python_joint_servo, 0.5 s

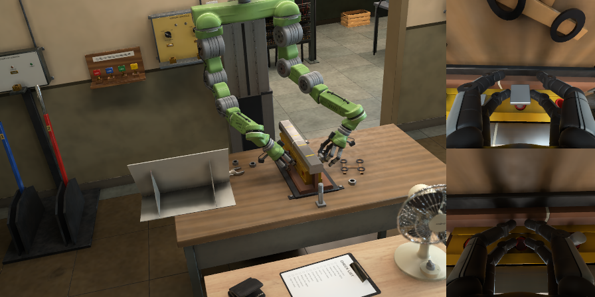R joints -13 0 39 55 69 -102 -136, 512 55 61, 0 61 -79, -100 0 0, 13, tips 18 -14 146, 18 14 147, -18 14 147, -18 -15 147. L joints 22 0 62 21 72 -118 -163, 512 225 54, 0 -57 -82, 100 0 0, 51, tips 18 34 147, 18 -33 147, -18 -23 146, -18 23 146. Torso joints 768. Base. Camera 2115 -412 1099, -87 9 -48, 16 98 -12
right.servo_j([-0.225, 0.000, 0.674, 0.960, 1.200, -1.786, -2.373])
right.gripper.move(0.013)
right.move_thumb(0.018, -0.014, 0.146)
right.move_index(0.018, 0.014, 0.147)
right.move_middle(-0.018, 0.014, 0.147)
right.move_ring(-0.018, -0.015, 0.147)
left.servo_j([0.377, -0.001, 1.078, 0.360, 1.255, -2.056, -2.842])
left.gripper.move(0.051)
left.move_thumb(0.018, 0.034, 0.147)
left.move_index(0.018, -0.033, 0.147)
left.move_middle(-0.018, -0.023, 0.146)
left.move_ring(-0.018, 0.023, 0.146)
torso.move(0.768)
base.move(0.000, 0.000, 0.000)

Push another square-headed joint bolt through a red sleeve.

right.move_index(0.018, 0.015, 0.147)
right.move_middle(-0.018, 0.014, 0.146)
left.servo_j([0.317, -0.088, 1.149, 0.407, 1.260, -2.030, -2.798])
left.move_index(0.018, -0.034, 0.147)
left.move_middle(-0.018, -0.005, 0.139)
left.move_ring(-0.018, 0.004, 0.139)
